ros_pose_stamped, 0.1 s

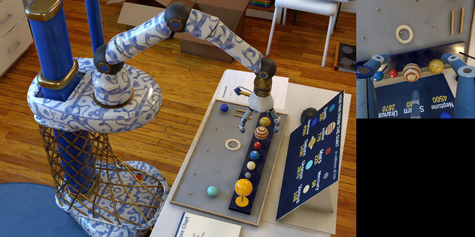R 636 30 135, 0 1 -100, 68 73 1, 119, tips 0 -67 147, 59 34 147, -59 34 147. Camera 782 -1259 1378, -24 68 -69, 95 31 -3
pose: {position: {x: 0.6356, y: 0.0297, z: 0.1352}, orientation: {x: -0.364, y: -0.931, z: -0.005, w: 0.005}}
gripper: {position: 0.1193}
thumb: {thumb_x: 0.0000, thumb_y: -0.0672, thumb_z: 0.1467}
index: {index_x: 0.0587, index_y: 0.0341, index_z: 0.1466}
middle: {middle_x: -0.0588, middle_y: 0.0339, middle_z: 0.1467}

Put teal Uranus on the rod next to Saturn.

pose: {position: {x: 0.6285, y: 0.0086, z: 0.1349}, orientation: {x: -0.371, y: -0.928, z: -0.006, w: 0.001}}
gripper: {position: 0.1023}
thumb: {thumb_x: 0.0000, thumb_y: -0.0627, thumb_z: 0.1468}
index: {index_x: 0.0482, index_y: 0.0281, index_z: 0.1467}
middle: {middle_x: -0.0482, middle_y: 0.0278, middle_z: 0.1467}
